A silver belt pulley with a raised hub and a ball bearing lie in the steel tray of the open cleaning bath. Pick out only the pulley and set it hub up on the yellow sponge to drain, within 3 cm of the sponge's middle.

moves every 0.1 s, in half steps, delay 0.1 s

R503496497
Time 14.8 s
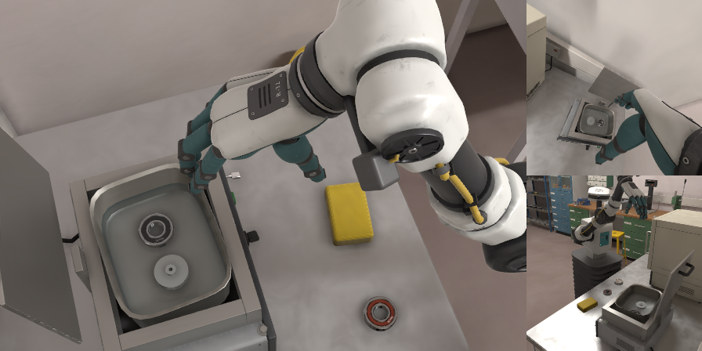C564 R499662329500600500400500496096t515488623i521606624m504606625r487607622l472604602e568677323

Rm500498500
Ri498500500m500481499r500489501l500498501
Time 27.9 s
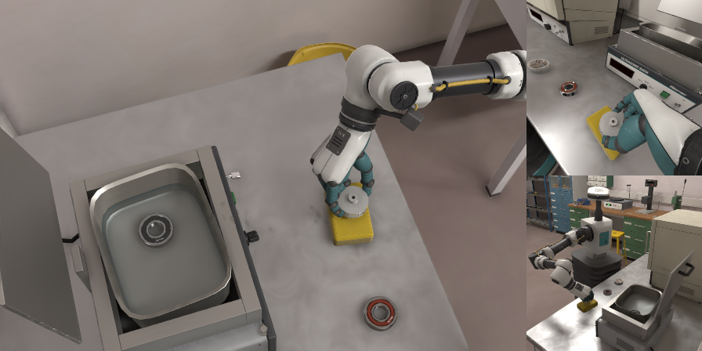C564 R536781376525592469420501440029t515515625i515574626m506545563r490543555l478542551e622744408

R498496499
hold
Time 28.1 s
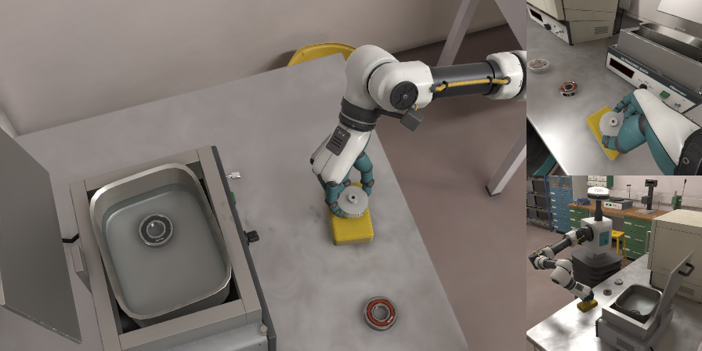C564 R536781376525592469420501440029t515515625i515574626m506545563r490543555l478542551e622744408

hold
hold
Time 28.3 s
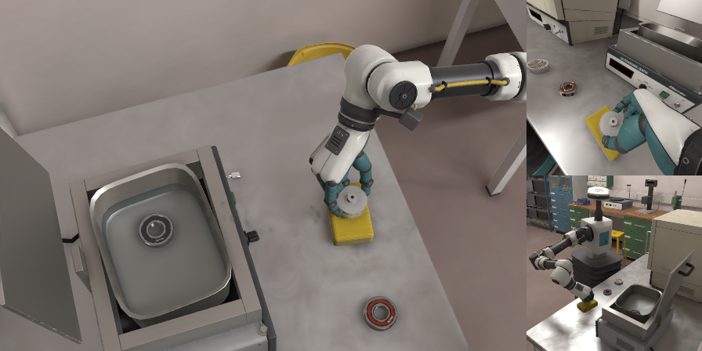C564 R536781376525592469420501440029t515515625i515574626m506545563r490543555l478542551e622745408

R501498498
R500502497
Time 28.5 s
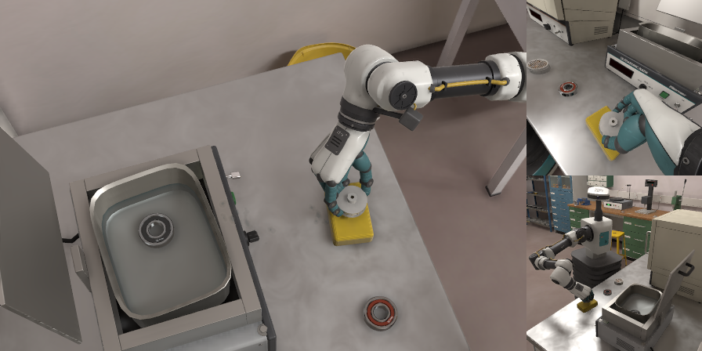C564 R536781376525592469420501440029t515515625i515574626m506545563r490543555l478542551e622745408

R498506499
R498508499
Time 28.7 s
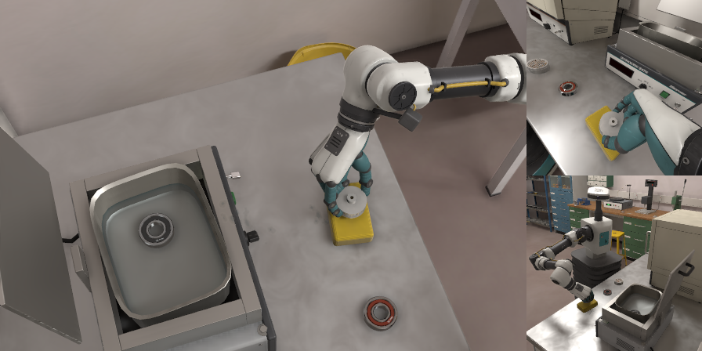C564 R536782376525592469420501440029t515515625i515574626m506545563r490543555l478542551e621746408

R500508500
R501506498
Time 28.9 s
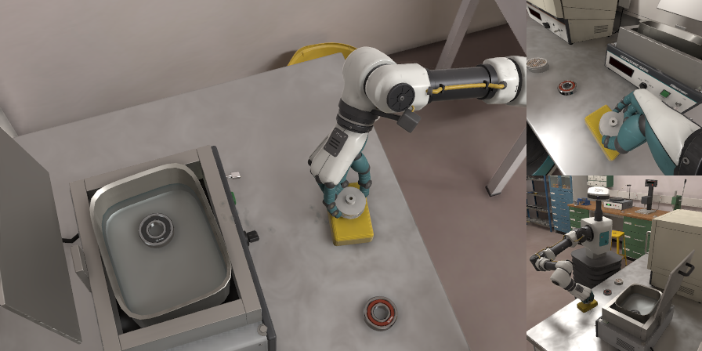C564 R536783377525592468420501440029t515515625i515574626m506545563r490543555l478542551e621747407

R501506498
R501506498
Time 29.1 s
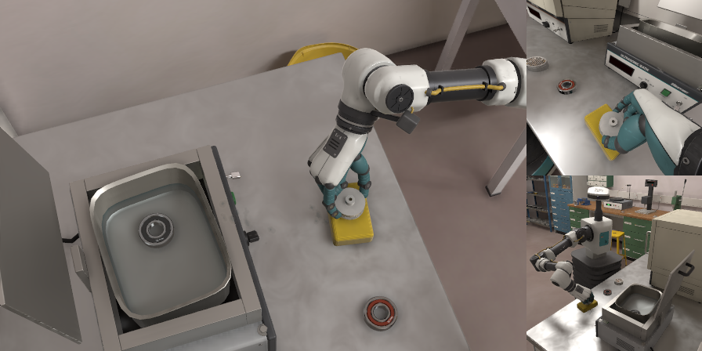C564 R536784377525592468420501440029t515515625i515574626m506545563r490543555l478542551e621748407

R501508498
R503508497
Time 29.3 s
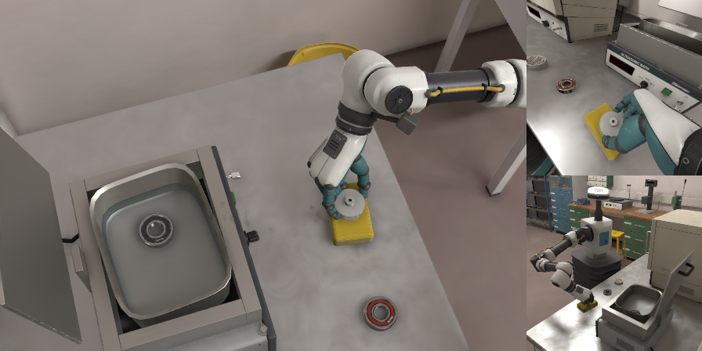C564 R535785377525592469420501440029t515515625i515574626m506545563r490543555l478542551e621749407

R501508496
R501496498
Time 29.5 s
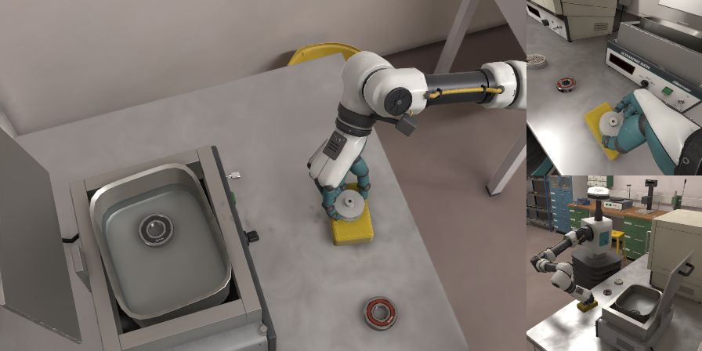C564 R535786377525592468420501440029t515515625i515573626m506545563r490543555l478542551e621749406

R501494498
R501494498
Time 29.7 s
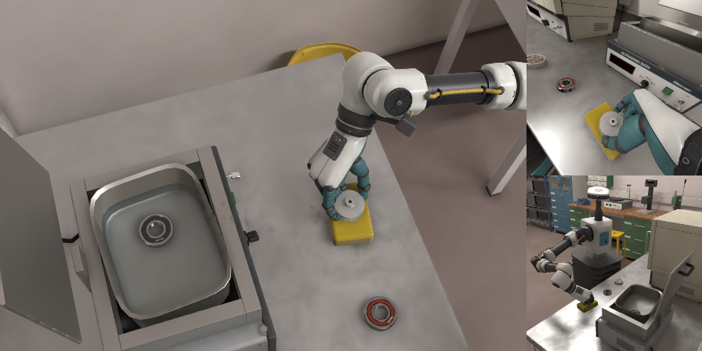C564 R536785377525592469420501440029t515515625i515573626m506545563r490543555l478542551e621750406

hold
hold
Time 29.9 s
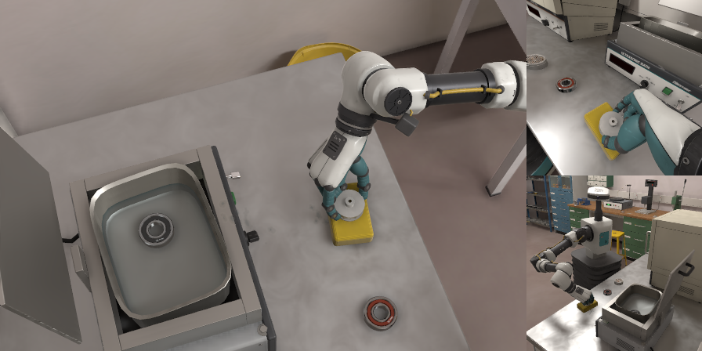C564 R535786377525592469420501440029t515515625i515573626m506545563r490543555l478542551e621749406

hold
Rt501518497i502483496
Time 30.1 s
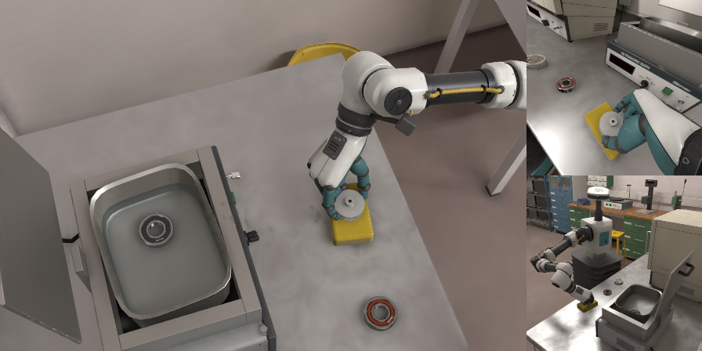C564 R535785377525592469420501440029t515515625i515573626m506545563r490543555l478542551e621749406

Rt500507499i500493499
Rt500499500i500501500
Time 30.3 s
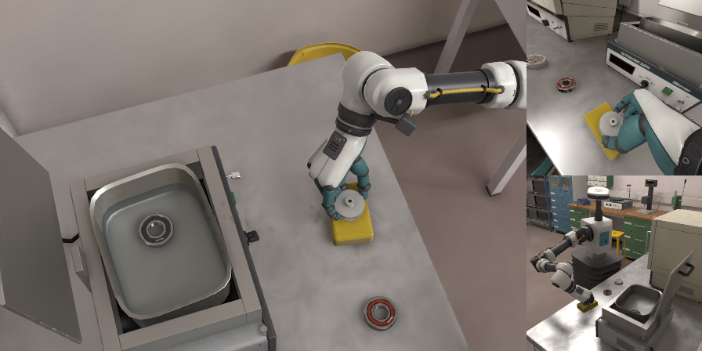C564 R535785377525592469420501440029t515515625i515574626m506545563r490543555l478542551e621749406

Rt500497500i500503500
Rt500495500i500505500
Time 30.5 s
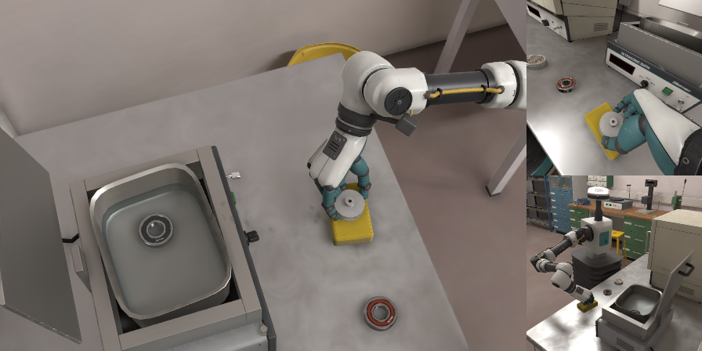C564 R535785377525592469420501440031t515514625i515575626m506545563r490543555l478542551e621749406

Rt500491500i500512500m500499505r500499502l500499501
Rt500494500i500509500m500498507r500498506l501498505
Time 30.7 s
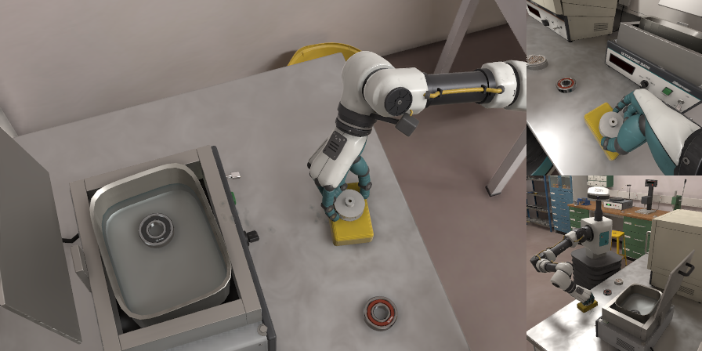C564 R535785377525592469420501440035t515511625i515578626m506545563r490543555l478542551e621749406

Rt500499500i500505500m500498508r500498504l501498504
Rm500500506r500498506l501498506
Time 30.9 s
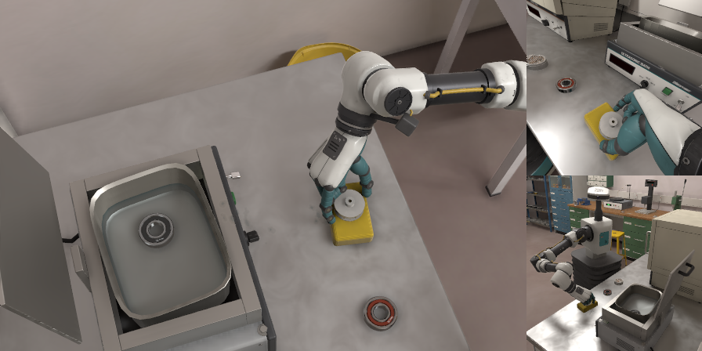C564 R535785377525592469420501440043t515506625i515585626m506543568r490542559l478540554e621749406

Rm500501504r500499505
Rm500501503r500499505l500500504
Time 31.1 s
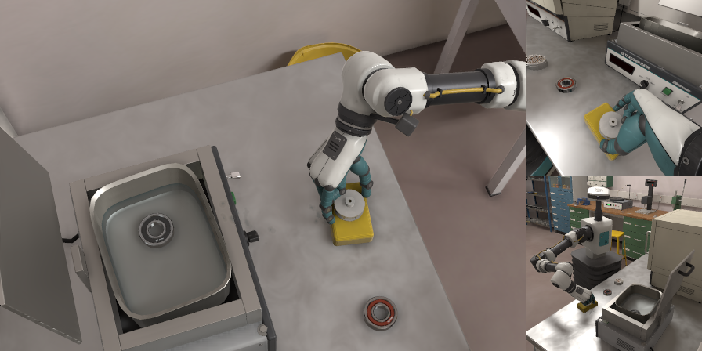C564 R535785377525592469420501440041t515508625i515585626m506543572r490541562l478539557e621749406

Rt500501500r500500502
Rr500500502
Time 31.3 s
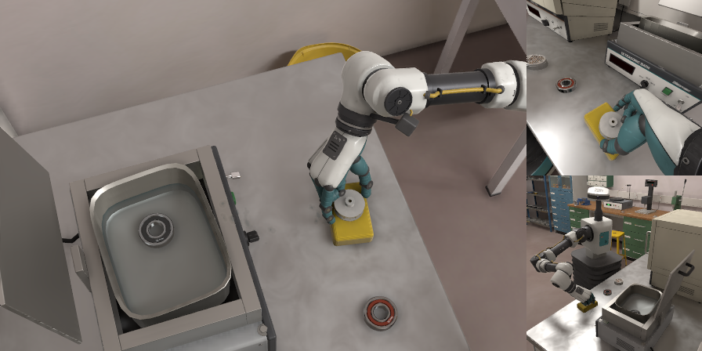C564 R535785377525592469420501440041t515508625i515585626m506544574r490540565l478539559e621749406

Rr500500501
Rl501500500
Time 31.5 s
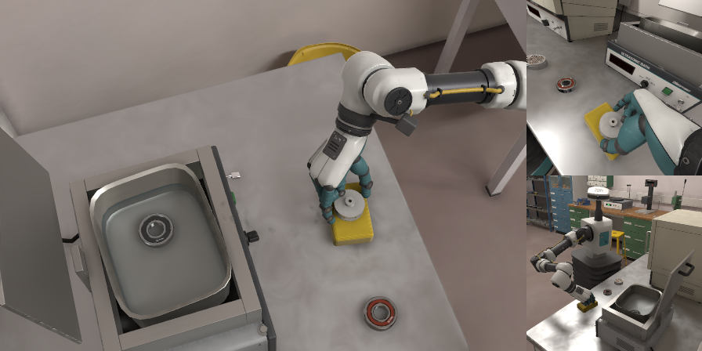C564 R535785377525592469420501440041t515509625i515585626m506544574r490540566l478539559e621749406

hold
hold
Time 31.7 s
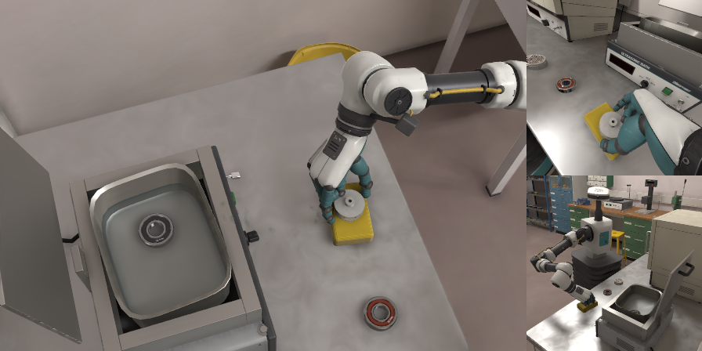C564 R535785377525592469420501440041t515509625i515585626m506544574r490540566l479539559e621749406

hold
hold
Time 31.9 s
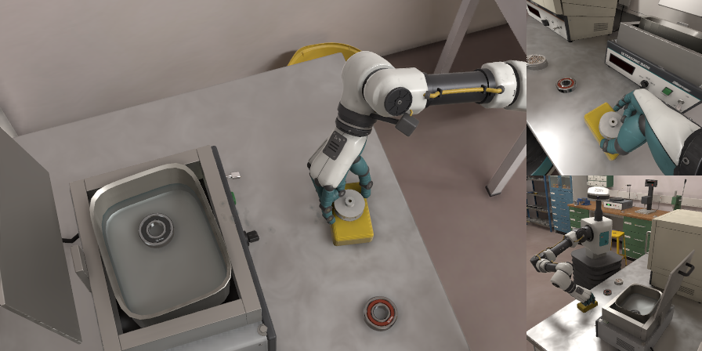C564 R535785377525592469420501440041t515509625i515585626m506544574r490540566l479539559e621749406

hold
Rt500493500i500506500
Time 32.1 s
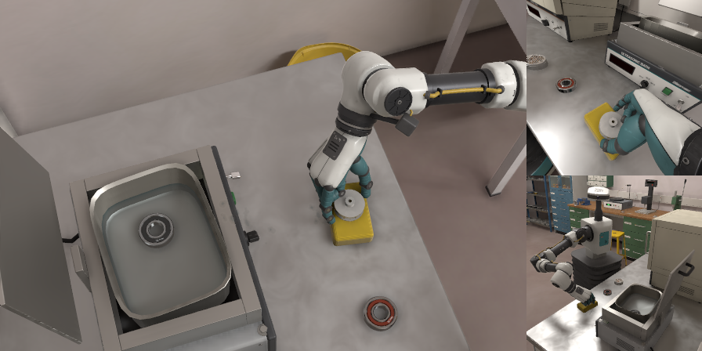C564 R535785377525592469420501440041t515509625i515585626m506544574r490540566l479539559e621749406

R503490497i500507500
R501482498
